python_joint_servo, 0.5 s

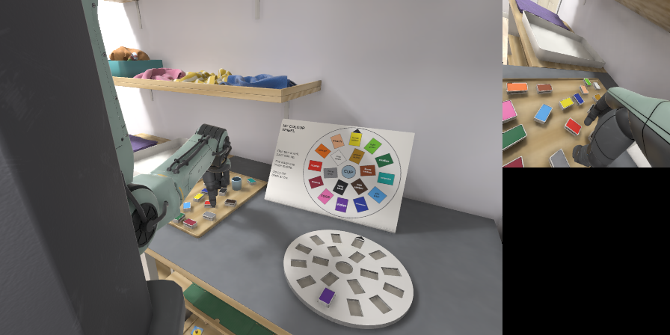R joints 21 -2 99 11 -62 -18, 542 -122 55, -1 1 -100, 100 -9 -1, 27, tips 19 24 149, 20 88 150, 8 53 89, -13 49 80. Torso joints 775. Base. Camera -204 -163 484, 91 -10 -40, -11 -99 0
arm.servo_j([0.370, -0.038, 1.734, 0.192, -1.091, -0.309])
arm.gripper.move(0.027)
arm.move_thumb(0.019, 0.024, 0.149)
arm.move_index(0.020, 0.088, 0.150)
arm.move_middle(0.008, 0.053, 0.089)
arm.move_ring(-0.013, 0.049, 0.080)
torso.move(0.775)
base.move(0.000, 0.000, 0.000)

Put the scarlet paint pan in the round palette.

arm.servo_j([0.284, -0.015, 1.668, 0.093, -1.009, -0.151])
arm.move_thumb(0.019, 0.023, 0.149)
arm.move_ring(-0.013, 0.049, 0.079)
